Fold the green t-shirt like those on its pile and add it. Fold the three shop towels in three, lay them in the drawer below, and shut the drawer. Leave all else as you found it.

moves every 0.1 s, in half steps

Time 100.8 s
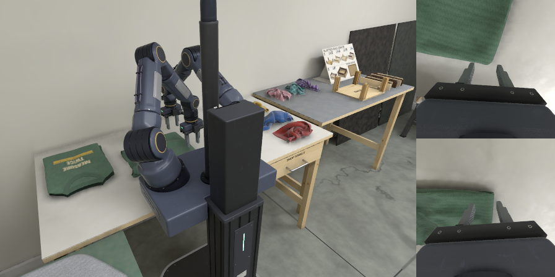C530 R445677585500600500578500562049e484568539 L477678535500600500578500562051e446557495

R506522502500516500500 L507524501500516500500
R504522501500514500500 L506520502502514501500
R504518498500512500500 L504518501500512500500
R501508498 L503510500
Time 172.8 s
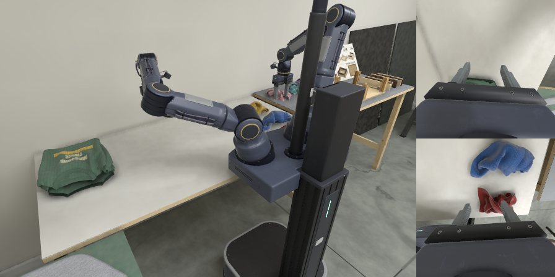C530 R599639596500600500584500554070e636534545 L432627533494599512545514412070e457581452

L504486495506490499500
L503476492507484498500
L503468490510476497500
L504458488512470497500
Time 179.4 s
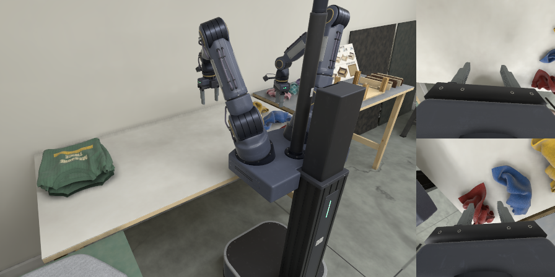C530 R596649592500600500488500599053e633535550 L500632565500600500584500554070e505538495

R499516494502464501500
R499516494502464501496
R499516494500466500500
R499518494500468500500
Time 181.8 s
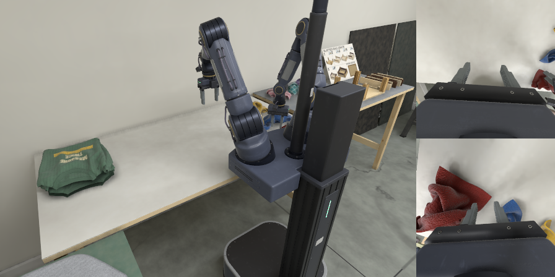C530 R595683588500600500406500535038e617549577 L500632565500600500584500554070e505538495

R500520497500486500500
R500520497500488500500
R500520497500488500500
R501516498502488501497
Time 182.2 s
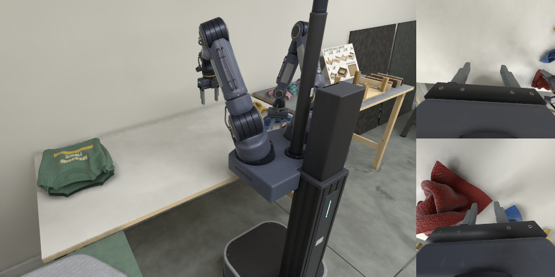C530 R595687588500600500403500526038e613552581 L500632565500600500584500554070e505538495

R501508498
hold
hold
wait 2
R502512497
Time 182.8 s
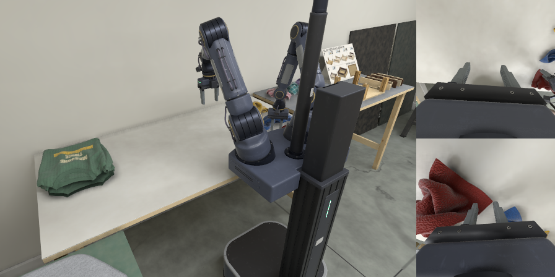C530 R595688588500600500403500524035e612553581 L500632565500600500584500554070e505538495

R504522495
R502524494
R502520494
R502514497501500498500
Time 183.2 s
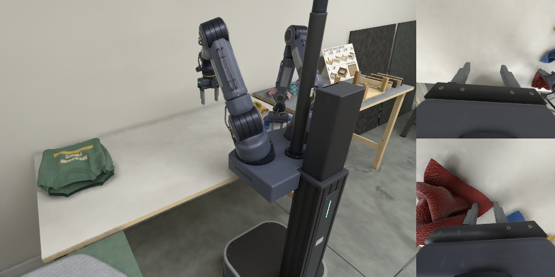C530 R596693587500600500403500524035e605556584 L500632565500600500584500554070e505538495

R501508498501500498497
R501504498500500500496
R501504498500500500492
hold
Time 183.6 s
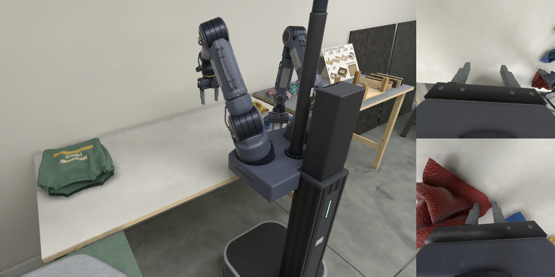C530 R596693587501600500403501524027e604557584 L500632565500600500584500554070e505538495

hold
hold
R500504497500500503496
hold
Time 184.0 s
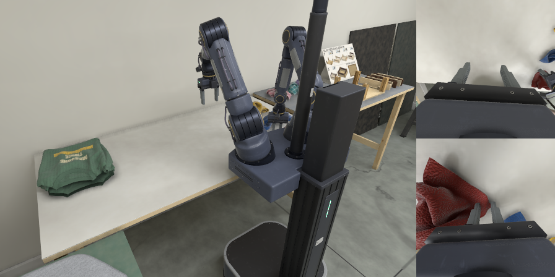C530 R596693587501600500403501524023e603557584 L500632565500600500584500554070e505538495

R501504498499500502494
R502504497
R502504497502500501495
hold
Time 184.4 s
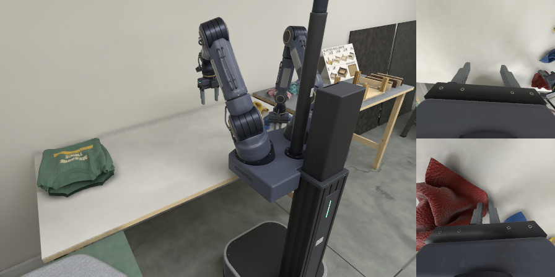C530 R597693587500600500403500524013e604557584 L500632565500600500584500554070e505538495

R501504498500500500496 L500498497
R502504497
R504504498499500502497
hold
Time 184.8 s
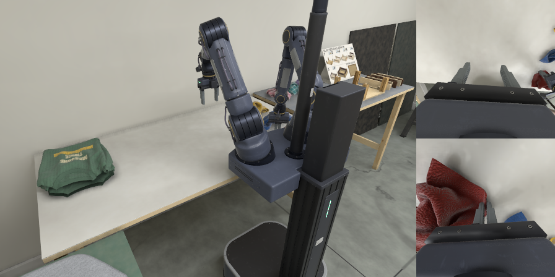C530 R597693587501600500403500524005e604557584 L499632565500600500584500554070e505538495

R504506498
hold
R505504497
R507504498500500500490
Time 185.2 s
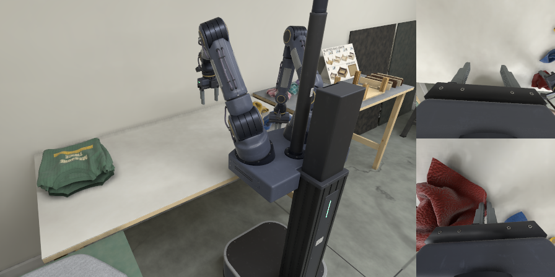C530 R597693587500600500403500524004e605557584 L499632565500600500584500554070e505538495

hold
R505504497
hold
hold
hold
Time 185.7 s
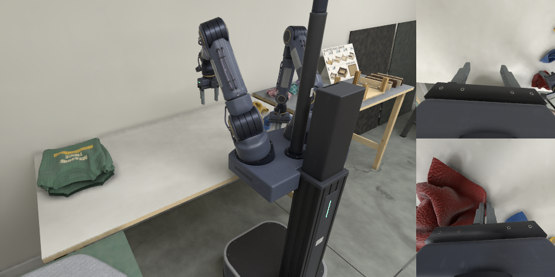C530 R598693587500600500403500524004e605557584 L499632565500600500584500554070e505538495

R505490497500502500500 L501500496498496496500
R504474495 L499500494499492492500
R501460496502504501500 L499502494499490489500
R501454496503504500500 L498502493497490488500
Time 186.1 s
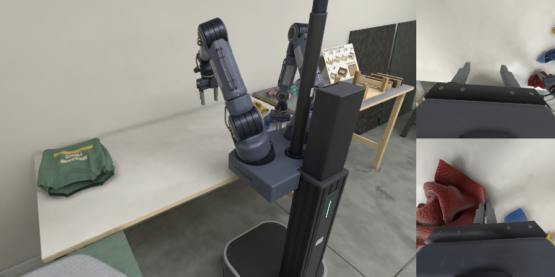C530 R598688587499600501403499526004e611552581 L499632565506600499581496558070e504539495

R499452494503504500500 L496502492495488486500
R498448496503504502500 L496502492497486485500
R498444496503506502500 L498502493497486485500
R497440495502506501500 L498504493497486485497
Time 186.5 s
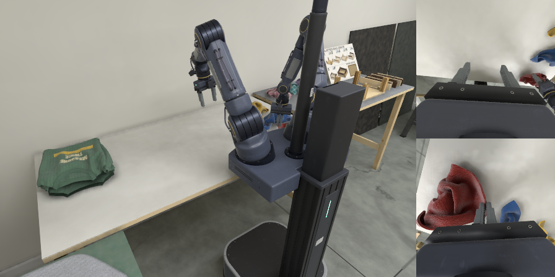C530 R598677586498600503404497529004e621544572 L498632563517599498575489566070e501540495

R495440494502506501500 L496504492496486482497
R494436495503506502500 L496502492496484482500
R492434494503506502500 L496502492496484482500
R492430494503506502500 L496502492496484479500
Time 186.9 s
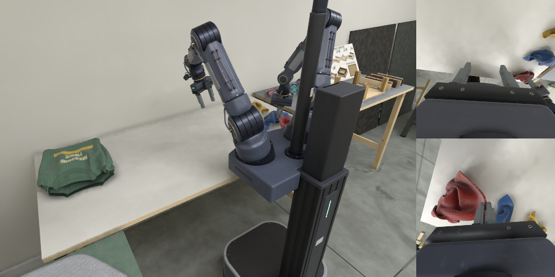C530 R596663585497600505406496533004e631538558 L498633562530595498564482574067e497542496

R491430493503506502500 L496502492496482479500
R488426493502508504500 L495502494494482478500
R486426492505510506500 L495502494494482478500
R482424494507512508500 L493504492496480479500
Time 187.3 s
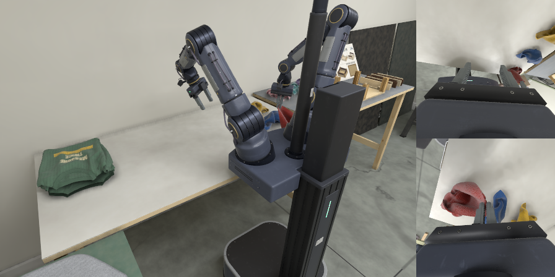C530 R594647584494599508408492538004e640534543 L496634561546589499550475583067e493545496

R473420492508516509500 L495502491494480478500
R467420490508516509500 L495502491494482478500
R460418489510516510500 L495502494496480476500
R456416488510516510500 L495502494496478476497
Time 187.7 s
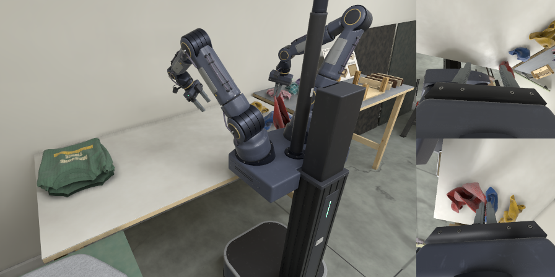C530 R587630582489598516414483547004e648535530 L495635560560580504532471590067e488548496

R451416487510516510500 L492500494494478475500
R450420489509516512500 L492500494493480477500
R449420491509516512500 L492502494494480478500
R451422492510516510500 L493502492496480476500
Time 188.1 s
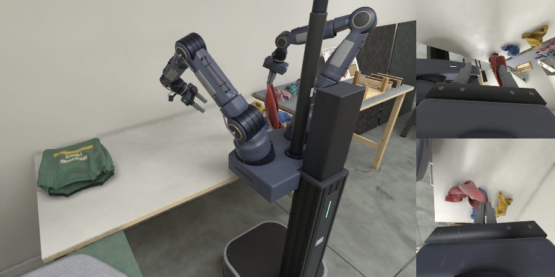C530 R577614580484596523421473555004e651536527 L493635559571570511514471595064e483551495

R457430494510516510500 L493500492496480476500
R458432498509516512500 L494500495496480476500
R462436500509512512500 L494500495494480478500
R464440505507510511500 L494500495494482478500
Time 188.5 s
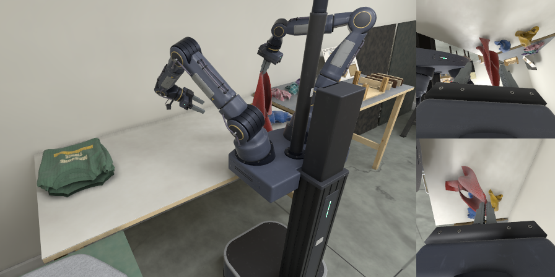C530 R566597579479592532431463562004e651536529 L492636558581555522492474596064e479554494

R465444509505510509500 L492500494494482478500
R464446510505510509500 L491500495494482478500
R466448511505510509500 L492500497496482479500
R467452513505510509500 L492500497496482482497
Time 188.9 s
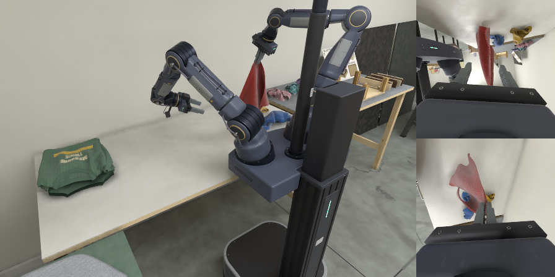C530 R558585581476590537438456565004e647535534 L489636557585542531475480595064e475558493

R469456514505508509500 L494500495496484482500
R469458517505508509500 L494500495495484481500
R471460518505508509500 L492500497496484482500
R472462519505508509500 L492500497497486485500
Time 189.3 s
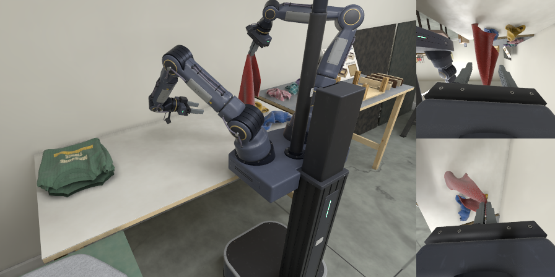C530 R551576585472587542445450567004e642534539 L487636556586531541461488591061e471561491

R474466517504508508500 L495500496497488485500
R476470517505508506500 L495498496497488485500
R479472517505506506500 L495500496497488485500
R481474515505506506500 L495500496497488488500
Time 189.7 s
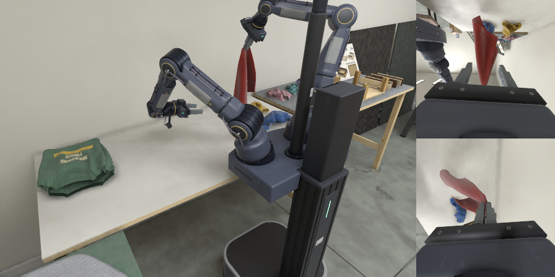C530 R545569589470584546451446568004e638534543 L486636556585522548452495587061e469563490

R482478514503506505500 L494500498497490490500
R485482513503504505500 L497498498497492490500
R491488508502502504500 L500498497
L501498498
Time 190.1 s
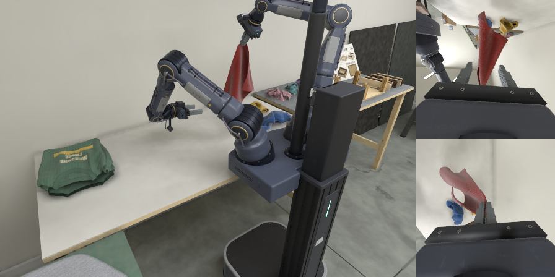C530 R541565592469582548455443569004e634534546 L485637555583517553446500584061e468564489

R504498498
hold
hold
hold
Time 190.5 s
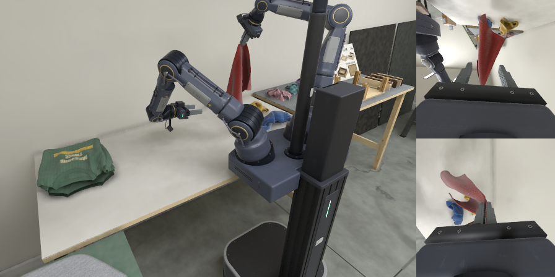C530 R541565592469582548455443568004e634534546 L485636556583517553446500584061e468564489

hold
L506498499
hold
hold
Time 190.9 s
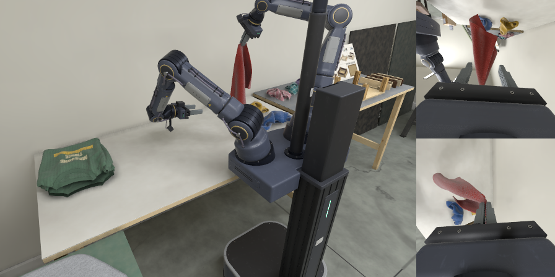C530 R541565592469582548455443568004e634534546 L485636556583517553446500584061e468564489

hold
L501500498
hold
hold
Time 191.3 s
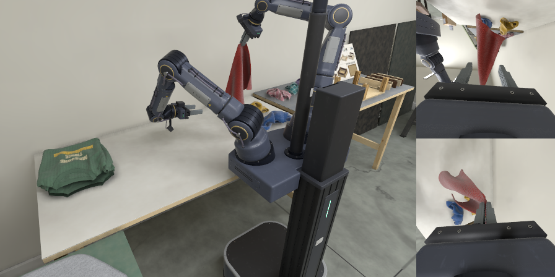C530 R541565592469582548455443568004e634534546 L485637556583517553446500584061e468564489

hold
hold
hold
hold
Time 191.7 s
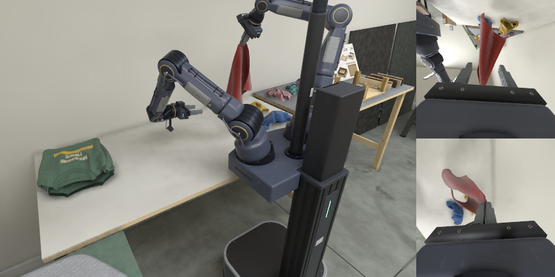C530 R541565592469582548455443568004e634534546 L485637556583517553446500584061e468564489

hold
hold
hold
hold
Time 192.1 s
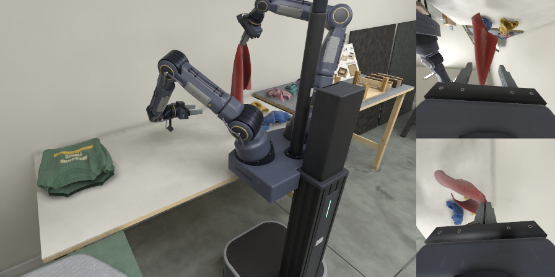C530 R541565592469582548455443568004e634534546 L485637556583517553446500584061e468564489

hold
hold
hold
hold
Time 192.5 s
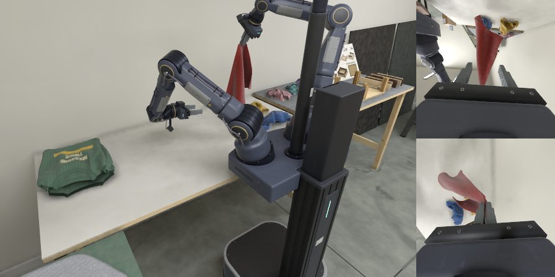C530 R541565592469582548455443568004e634534546 L485637556583517553446500584061e468564489

hold
hold
hold
hold
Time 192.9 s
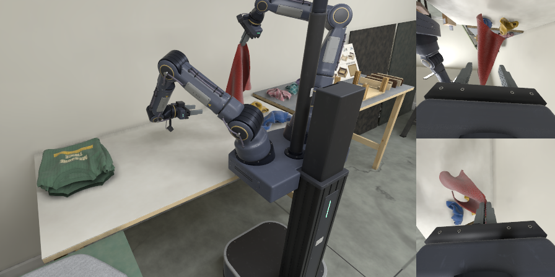C530 R541565592469582548455443568004e634534546 L485637556583517553446500584061e468564489

hold
hold
hold
hold
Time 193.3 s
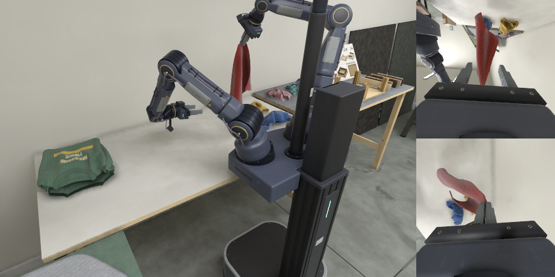C530 R541565592469582548455443568004e634534546 L485637556583517553446500584061e468564489

hold
hold
hold
hold
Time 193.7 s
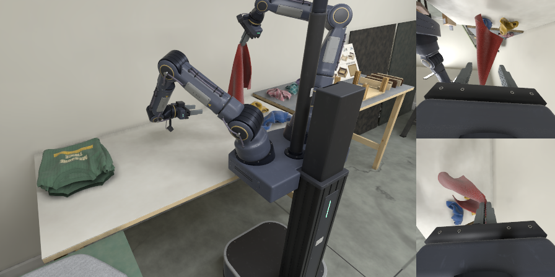C530 R541565592469582548455443568004e634534546 L485637556583517553446500584061e468564489

hold
hold
hold
hold
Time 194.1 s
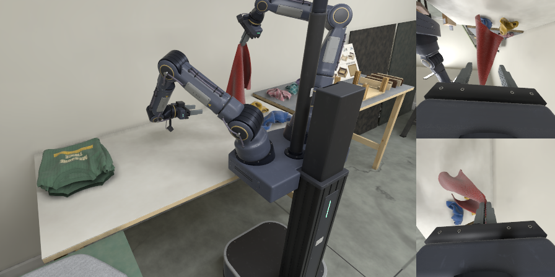C530 R541565592469582548455443568004e634534546 L485637556583517553446500584061e468564489

hold
hold
hold
hold
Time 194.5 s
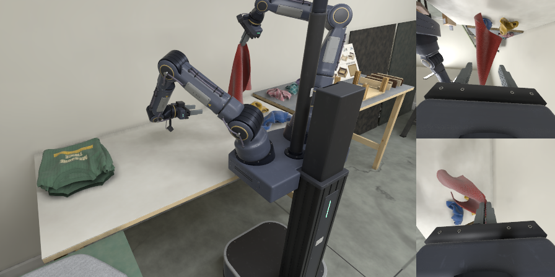C530 R541565592469582548455443568004e634534546 L485637556583517553446500584061e468564489

hold
hold
hold
hold
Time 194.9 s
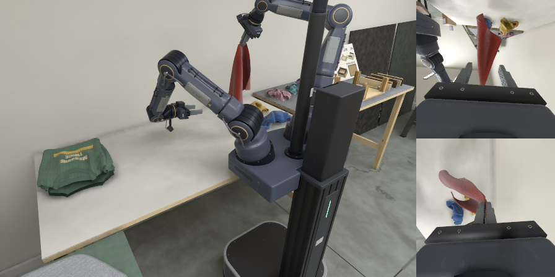C530 R541565592469582548455443568004e634534546 L485637556583517553446500584061e468564489

hold
hold
hold
hold
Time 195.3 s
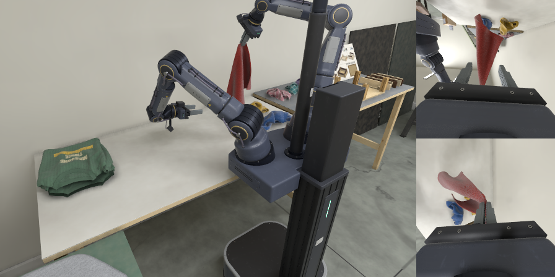C530 R541565592469582548455443568004e634534546 L485637556583517553446500584061e468564489

hold
hold
hold
hold
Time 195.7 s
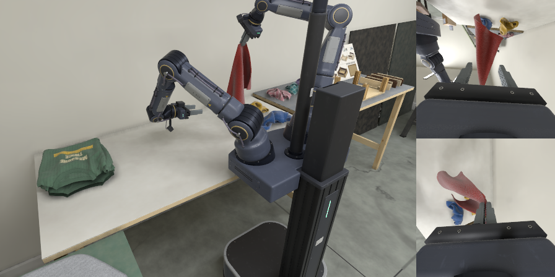C530 R541565592469582548455443568004e634534546 L485637556583517553446500584061e468564489

hold
hold
hold
hold
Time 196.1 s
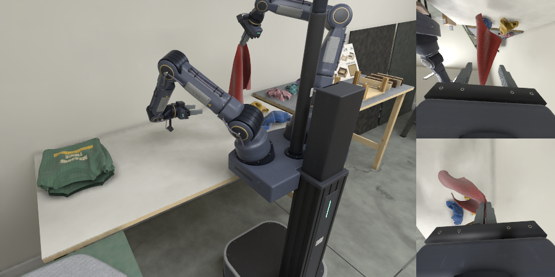C530 R541565592469582548455443568004e634534546 L485637556583517553446500584061e468564489

hold
hold
hold
hold
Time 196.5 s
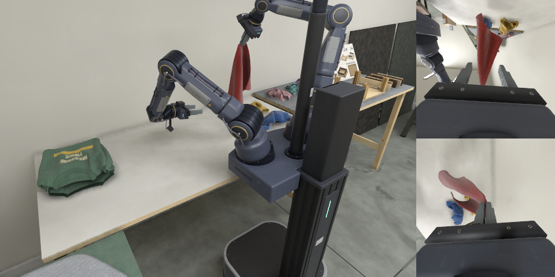C530 R541565592469582548455443568004e634534546 L485637556583517553446500584061e468564489

hold
hold
hold
hold
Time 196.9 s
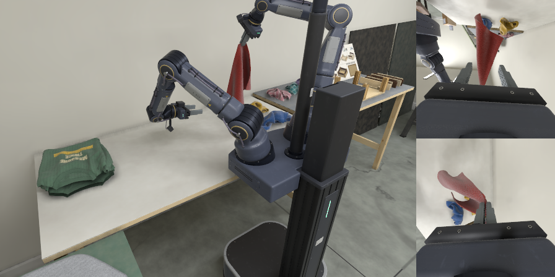C530 R541565592469582548455443568004e634534546 L485637556583517553446500584061e468564489

hold
hold
hold
hold
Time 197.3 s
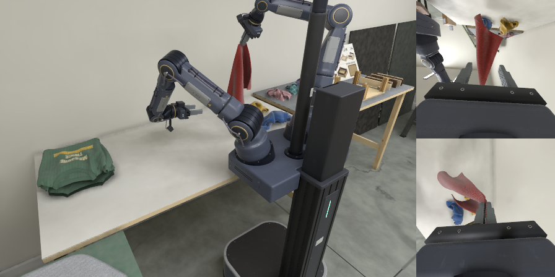C530 R541565592469582548455443568004e634534546 L485637556583517553446500584061e468564489

hold
hold
hold
hold
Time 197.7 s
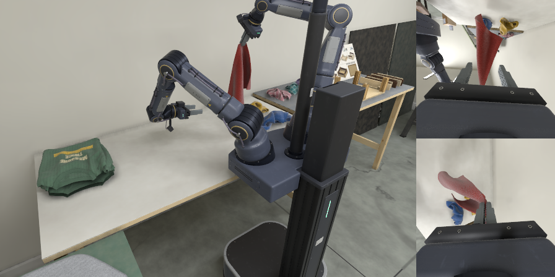C530 R541565592469582548455443568004e634534546 L485637556583517553446500584061e468564489

hold
hold
hold
hold
